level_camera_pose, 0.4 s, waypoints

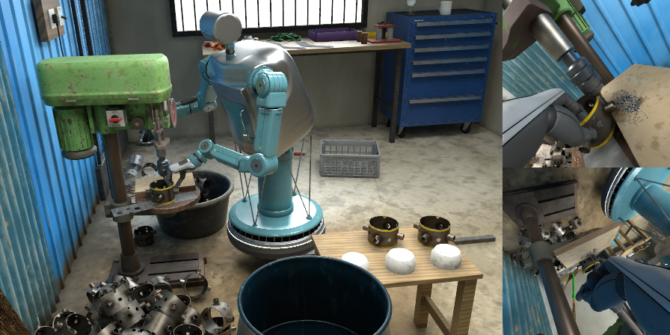R -549 731 2096, -53 5 -85, 74 51 -43, 0, tips 12 52 119, 20 40 122, 2 53 127. L -362 844 1860, -31 95 -3, 90 30 31, 0, tips 14 -38 124, 21 -52 126, 4 -52 124. Base. Camera 897, -1 38 92, 100 4 0
R363683774447505415574551457000t500500500i500500500m500500500 L409711715469595497590530531000t500500500i500500500m500500500 B500500500

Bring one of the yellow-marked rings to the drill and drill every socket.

R361681775448506415574552458000t507524484i498482489m504481489 L410711715470595496590530533000t501490497i499507498m501503498 B500501500
